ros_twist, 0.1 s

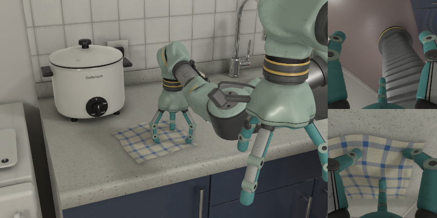R 399 -541 866, 1 0 -100, 38 93 0, 88, tips 0 -52 147, 45 26 147, -45 26 147. L 452 -22 1075, 0 0 -100, 0 -100 0, 142, tips 0 82 147, 71 -41 147, -71 -41 147. Camera 784 371 1398, -33 -85 -41, -93 37 0

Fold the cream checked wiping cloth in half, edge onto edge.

right_twist: {linear: {x: 0.023, y: -0.001, z: 0.085}, angular: {x: 0.00, y: 0.00, z: 0.00}}
right_gripper: {position: 0.089}
right_thumb: {thumb_x: 0.000, thumb_y: 0.000, thumb_z: 0.000}
right_index: {index_x: 0.000, index_y: 0.000, index_z: 0.000}
right_middle: {middle_x: 0.000, middle_y: 0.000, middle_z: 0.000}
left_twist: {linear: {x: 0.000, y: 0.000, z: 0.000}, angular: {x: 0.00, y: 0.00, z: 0.00}}
left_gripper: {position: 0.142}
left_thumb: {thumb_x: 0.000, thumb_y: 0.000, thumb_z: 0.000}
left_index: {index_x: 0.000, index_y: 0.000, index_z: 0.000}
left_middle: {middle_x: 0.000, middle_y: 0.000, middle_z: 0.000}
